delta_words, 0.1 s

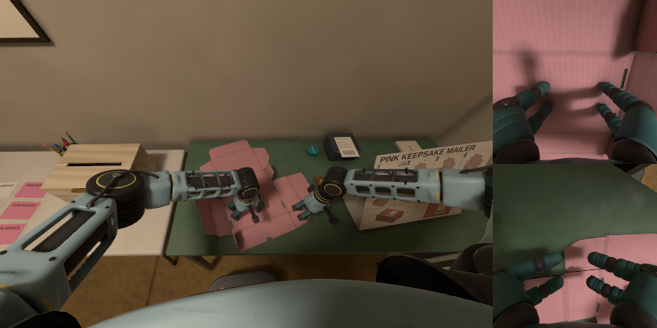R 227 678 248, -13 99 -6, -92 -14 -36, 30, tips 19 -23 109, 19 23 109, -19 23 109, -19 -23 109. L -1 688 262, 0 100 0, -93 0 -36, 70, tips 19 43 129, 19 -43 129, -19 -43 129, -19 43 129. Base. Head -8 55. Camera 703, 0 82 57, 100 0 0

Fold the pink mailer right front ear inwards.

R down 4 away 2 tipaway 0 open 1t500500499i500500500m500500500r500500501 L left 1 down 10 tipaway 0 open 1t500498501i500498501m500498501r500501500 E500500
